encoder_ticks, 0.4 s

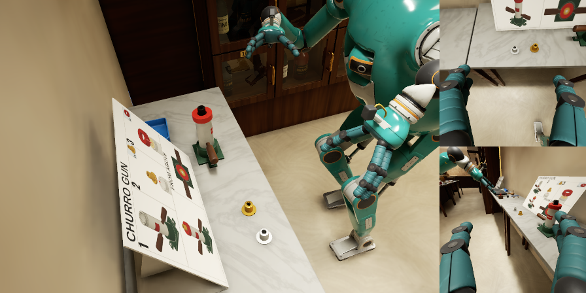R joints 31 38 5 137 95 -56 57, 401 -69 198, 27 96 -7, 96 -26 6, 126, tips 0 -75 146, 12 74 147, -12 74 147. L joints -26 78 67 144 -110 73 -47, 392 422 183, 69 10 -72, 6 -99 -8, 126, tips 0 75 145, 12 -74 147, -12 -74 147. Torso joints 394. Base. Camera 686 846 711, -7 -72 -69, -98 18 -9
2405,2485,2106,3605,3126,1414,2696,126,0,-75,146,12,74,147,-12,74,147,1753,2936,2815,3684,798,2879,1508,126,0,75,145,12,-74,147,-12,-74,147,394,0,0,2048

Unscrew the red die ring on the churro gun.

2402,2485,2109,3607,3130,1414,2693,126,0,-75,146,12,74,147,-12,74,147,1753,2936,2817,3687,799,2881,1510,126,0,75,145,12,-74,147,-12,-74,147,394,68,60,2140
